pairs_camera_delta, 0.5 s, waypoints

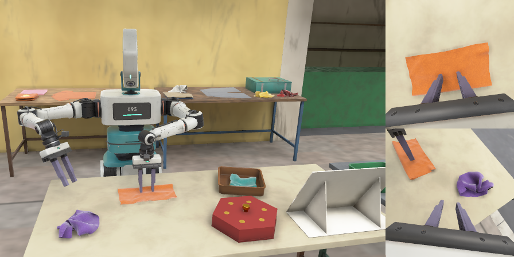R -537 231 1521, 41 91 4, -39 22 -89, 39. L -219 288 1665, -4 95 30, -96 4 -26, 44. Base. Camera 1606, 4 -95 -30

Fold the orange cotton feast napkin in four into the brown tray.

R: position x=+0 y=+0 z=+0 | L: position x=+0 y=+11 z=+3 rotation rx=-0.1 ry=+0.0 rz=+0.0 | base forward=+0 left=+0 turn_left=+0.0
